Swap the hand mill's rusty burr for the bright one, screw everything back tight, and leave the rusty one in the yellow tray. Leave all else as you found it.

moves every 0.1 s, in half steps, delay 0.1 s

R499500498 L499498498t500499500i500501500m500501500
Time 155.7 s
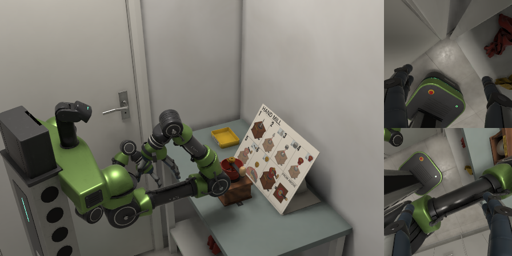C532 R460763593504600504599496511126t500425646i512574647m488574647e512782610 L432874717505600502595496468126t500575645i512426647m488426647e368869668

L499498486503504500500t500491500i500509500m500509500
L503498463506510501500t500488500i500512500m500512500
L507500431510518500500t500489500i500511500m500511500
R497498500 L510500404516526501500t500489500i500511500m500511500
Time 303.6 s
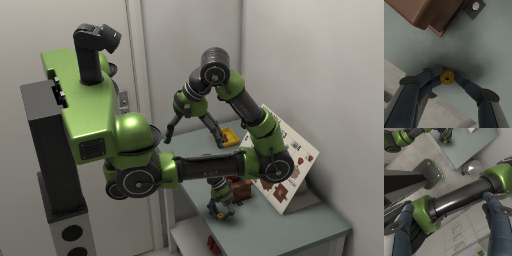C532 R496676521505600503598496482126t500425646i512574647m488574647e549695521 L518822603496600502585505448021t500520646i512482647m488482647e421783610

Lt500485494i500511495m500510496
Lt500485494i500512495m500511496
hold
hold
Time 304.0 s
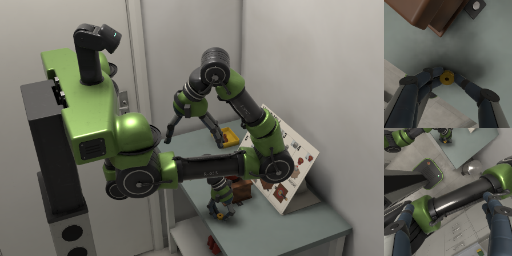C532 R496676521505600503598496482126t500425646i512574647m488574647e549695521 L518822603495600502585505448018t500518645i512483646m488482646e421783610

R497496500 L497496500
R497490500e500494500 L497490500e503492500
R497480500e500484500 L498478501e503480500
R496468501e500472503 L498466501e503466500
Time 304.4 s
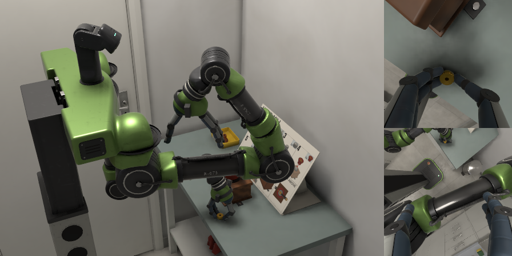C532 R496674521505600503598496482126t500425646i512574647m488574647e549694521 L518821603495600502585505448018t500518645i512483646m488482646e421782610

R496456501e500460503 L498454501e503454500
R496444501e500448503 L497444500e503448500
R496432501e501436502 L497432500e504444499
R497432500e501436502 L497432500e504444499
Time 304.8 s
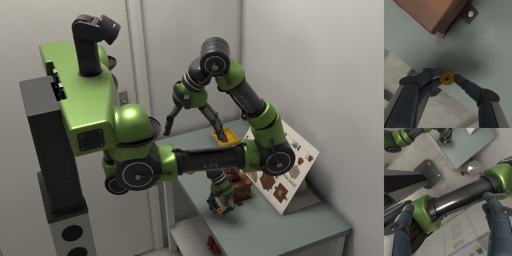C532 R496665521505600503598496482126t500425646i512574647m488574647e549685521 L518811603495600502585505448018t500518645i512483646m488482646e421774610

R497436500e501440502 L498434501e504444499
R497442500e500446503 L498442501e504444499
R497442500e500446503 L498442501e503444500
R496444501e500448503 L497444500e503444500
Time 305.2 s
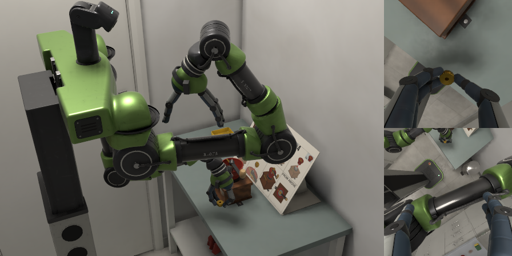C532 R496656521505600503598496482126t500425646i512574647m488574647e550675521 L518803603495600502585505448018t500518645i512483646m488482646e421765610

R496442501e500448503 L497442500e503444500
R496444501e500450503 L497444500e503444500
R496442501e500448503 L498442501e503444500
R497444500e500450503 L498444501e503444500
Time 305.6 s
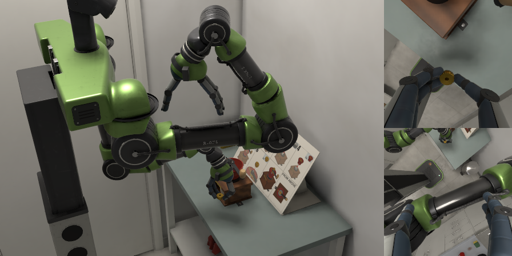C532 R496646521505600503598496482126t500425646i512574647m488574647e549666521 L518793603495600502585505448018t500518645i512483646m488482646e421756610

R498444501e500448503 L498442501e503444500
R498446501e498450501 L497446500e503444500
R496444501e500448503 L497444500e503444500
R496442501e498446501 L497444500e503444500
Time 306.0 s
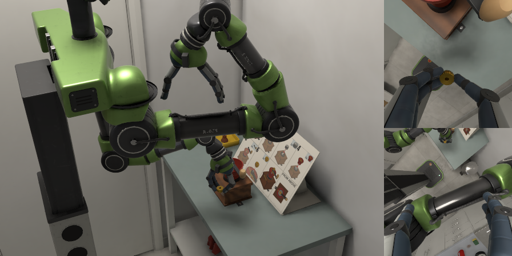C532 R496637521505600503598496482126t500425646i512574647m488574647e549658521 L518784603495600502585505448018t500518645i512483646m488482646e421747610

R496442501e500446500 L497442500e503444500
R496444501e498448501 L497442500e503444500
R496444501e498448501 L498442501e503444500
R497444500e498448501 L498444501e503444500
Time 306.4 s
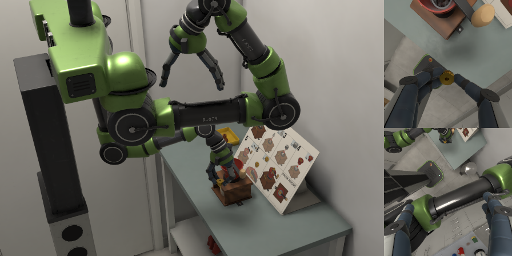C532 R496628521505600503598496482126t500425646i512574647m488574647e549649521 L518775603495600502585505448018t500518645i512483646m488482646e421738610

R497444500e498450501 L498446501e503444500
R497444500e498450501 L497446500e503444500
R496446501e500450503 L497446500e503444500
R496450501e500456503 L497450500e502444499
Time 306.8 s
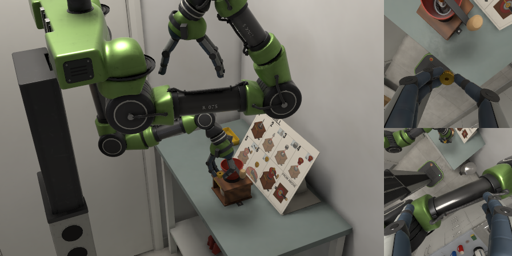C532 R496621521505600503598496482126t500425646i512574647m488574647e550640521 L518767603495600502585505448018t500518645i512483646m488482646e421730610

R496460501e498464501 L497458500e500448500
R496472501 L497470500e500462500
hold
hold
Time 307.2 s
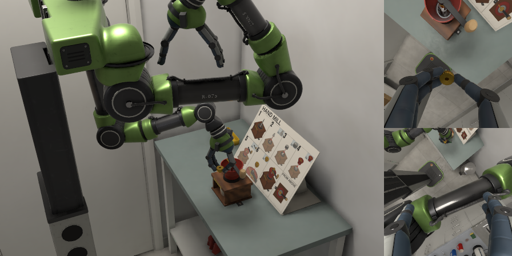C532 R496616521505600503598496482126t500425646i512574647m488574647e549635521 L518762603495600502585505448018t500518645i512483646m488482646e420723610

hold
L499496506500498500500
L507496527500488500500
L517498554500476500500
L526504577500464500500
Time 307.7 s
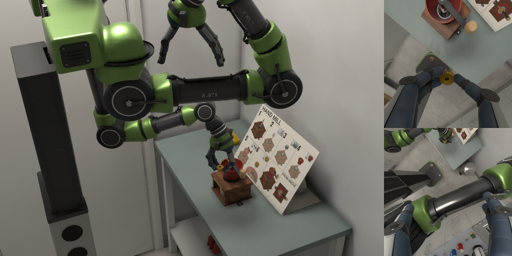C532 R496615521505600503598496482126t500425646i512574647m488574647e549634521 L519762606495600502588505452018t500518645i512483646m488482646e421723610

L531510591502458499500
L533518597502456499500
L533522600502454499500
L533526600500454500500
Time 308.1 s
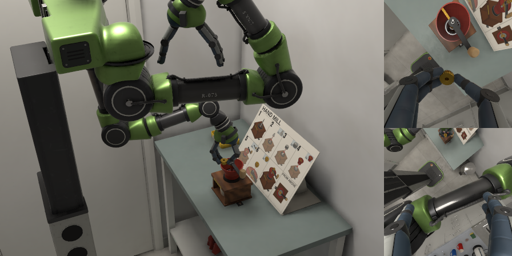C532 R496615521505600503598496482126t500425646i512574647m488574647e549634521 L524764619495600501596505471018t500518645i512483646m488482646e426722612

L533528597502454499500
L531534594502454499500
L529540588502456499500
L521546566502464499500
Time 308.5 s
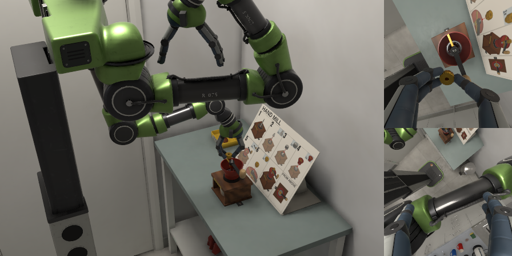C532 R496615521505600503598496482126t500425646i512574647m488574647e549634521 L530770636495600499600505499018t500518645i512483646m488482646e432721615

L513544542502476499500
L504532519
L500516507502494499500
hold
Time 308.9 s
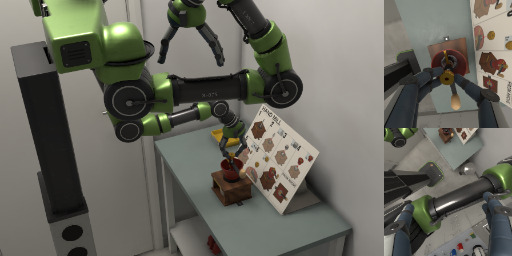C532 R496615521505600503598496482126t500425646i512574647m488574647e549634521 L532776642495600499599505510018t500518645i512483646m488482646e434721616

hold
R497498500
Lt500487496m500512496
L498502501t500483493i500516494m500516494
